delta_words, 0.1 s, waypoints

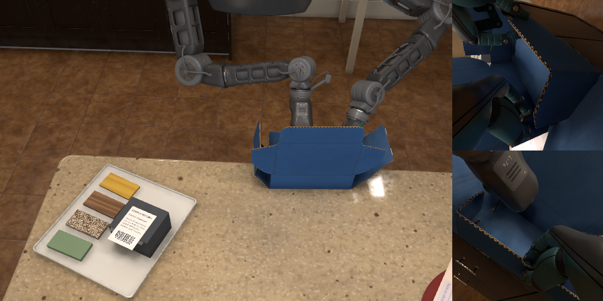R 212 1104 1065, -2 99 10, -1 10 -99, 0, tips 15 46 122, 22 59 124, 6 59 124, -10 43 56. L 330 1097 939, 23 67 -71, 97 -16 16, 0, tips 10 -38 123, 22 -51 124, 5 -49 124, -10 -43 56. Base. Camera 1150, -1 74 68, 100 2 0

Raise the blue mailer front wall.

R left 1 down 6 near 4 tipaway 11 cw 1t503521489i499492497m499489495r500500500 L right 1 down 5 tipaway 0t508461479i498515492m500517490r500501501 B500500500
